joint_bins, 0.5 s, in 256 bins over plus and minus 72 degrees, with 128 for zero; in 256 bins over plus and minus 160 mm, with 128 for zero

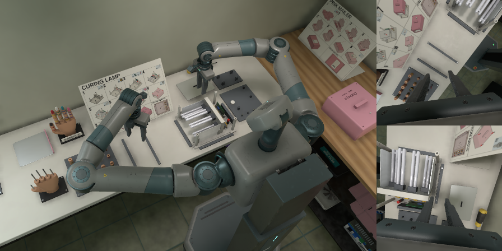R joints 96 23 -90 96 -84 92 -17, 604 -59 132, -1 0 -100, 100 2 -1, 36. L joints 103 69 -86 126 -77 100 11, 454 363 186, 0 0 -100, -74 -67 0, 60. Torso joints 625. Base. Camera -354 589 1464, 49 -30 -82, -47 -88 4

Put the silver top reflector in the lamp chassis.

120 123 125 95 121 123 98 71 128 128 128 128 128 128 128 119 128 128 128 128
